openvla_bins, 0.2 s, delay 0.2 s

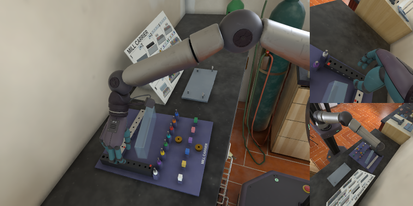R -100 166 703, 14 72 68, -35 67 -65, 37, tips 15 20 124, 24 73 125, 6 73 125, -10 40 67, -21 39 60. Base. Camera 673, -13 -72 -68

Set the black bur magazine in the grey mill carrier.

128 128 128 128 128 128 100 128 128 128 128 128 128 128 128 128 128 128 128 128 128 128 128 128 128
